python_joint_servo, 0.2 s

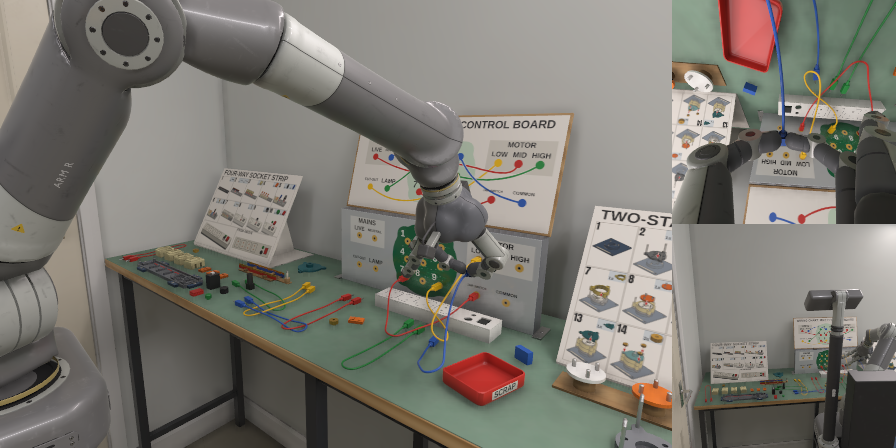R joints 64 34 51 92 -30 43 -120, 710 -249 165, 53 4 -85, -11 99 -2, 4, tips 0 -15 159, 30 109 170, 0 12 161, -30 122 159. Torso joints 670. Base. Camera 47 -651 416, 65 73 -22, 75 -66 -1
arm.servo_j([1.118, 0.588, 0.899, 1.605, -0.517, 0.747, -2.099])
arm.gripper.move(0.004)
arm.move_thumb(0.000, -0.015, 0.159)
arm.move_index(0.030, 0.109, 0.170)
arm.move_middle(0.000, 0.012, 0.161)
arm.move_ring(-0.030, 0.122, 0.159)
torso.move(0.670)
base.move(0.000, 0.000, 0.000)

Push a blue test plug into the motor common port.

arm.servo_j([1.017, 0.686, 0.839, 1.499, -0.571, 0.746, -2.090])
arm.gripper.move(0.000)
arm.move_thumb(0.000, 0.000, 0.149)
arm.move_index(0.030, 0.114, 0.166)
arm.move_middle(0.000, -0.011, 0.146)
base.move(0.000, 0.000, 0.001)
